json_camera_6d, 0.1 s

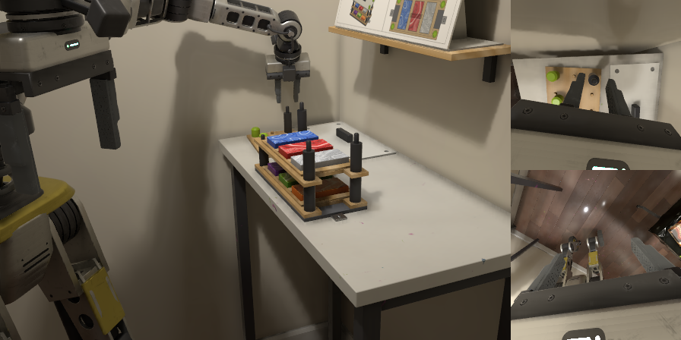R -177 -13 520, 5 93 37, -37 36 -86, 110. L 86 -197 1457, 3 75 66, 100 -7 4, 36. Base. Camera 465, -5 -93 -37
{"right": {"position": [-0.177, -0.013, 0.520], "rotation": [0.928, 0.089, -0.361, -0.368, 0.362, -0.857], "gripper": 0.110}, "left": {"position": [0.086, -0.197, 1.457], "rotation": [-0.076, -0.660, 0.748, 0.997, -0.074, 0.036], "gripper": 0.036}, "base": [0.000, 0.000, 0.000]}

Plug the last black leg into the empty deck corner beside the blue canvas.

{"right": {"position": [-0.177, -0.013, 0.520], "rotation": [0.928, 0.089, -0.360, -0.367, 0.362, -0.857], "gripper": 0.110}, "left": {"position": [0.086, -0.196, 1.457], "rotation": [-0.076, -0.661, 0.747, 0.997, -0.075, 0.035], "gripper": 0.036}, "base": [0.000, 0.000, 0.000]}
